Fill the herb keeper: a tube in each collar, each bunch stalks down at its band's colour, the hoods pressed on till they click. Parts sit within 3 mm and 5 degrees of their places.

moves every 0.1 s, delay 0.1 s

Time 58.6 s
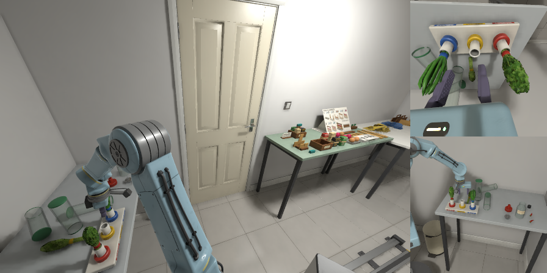C525 R394634336494600497550500413047e457540310

R470507472509506486500
R466506465509507488500
R463506461508508490500
R461509463508509491500
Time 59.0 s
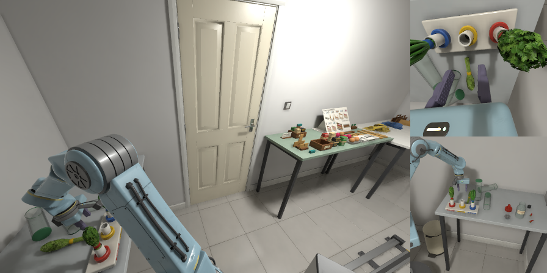C525 R382637326513599509543502410047e444545305

R461517479509508491500
R459525494509507489500
R462531509509506489500
R469531518509505490500
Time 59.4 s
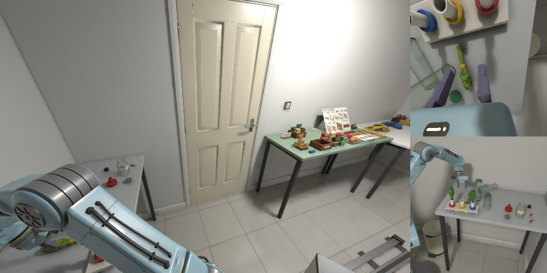C525 R363645317532593519531509405047e418567297

R478525518507503492500
R486517512504501494500
R493508507
R497503503501500499500
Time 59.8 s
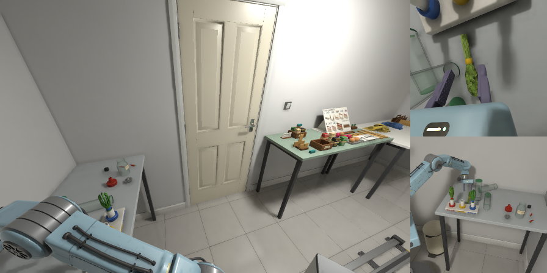C525 R354655323543586526529514405047e407583296

hold
hold
hold
hold
hold
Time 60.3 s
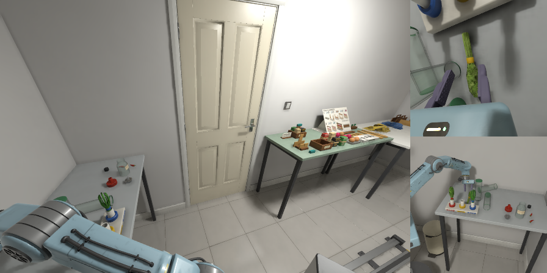C525 R354655323543586527529514405047e407583296

R498503501499500500500
R496506503498499500500
R495511503
R494514502499499500500
R493517501
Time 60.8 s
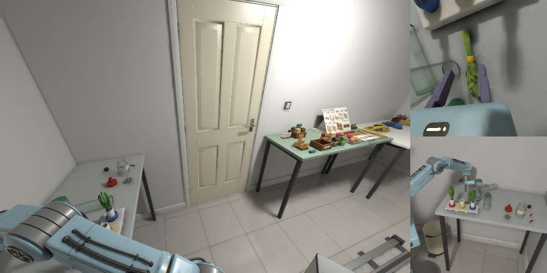C525 R352658324543587525530513405047e405588297

R493518501
R494518500
R493518500
R494515502
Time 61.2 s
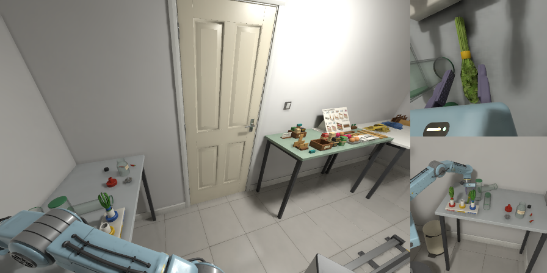C525 R349666325543587525531512406047e402596298

R495511504
R497505504
hold
hold
